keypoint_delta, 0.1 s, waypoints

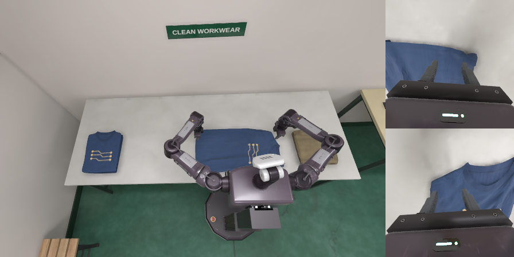R 582 1447 643, 0 100 0, 1 0 -100, 56. L -24 1448 642, 0 100 -1, 0 1 100, 54. Base. Camera 1554, -4 90 44, 100 4 0

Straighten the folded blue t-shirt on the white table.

R510543491499500501500501501 L503543494500498502502500502 B500500500
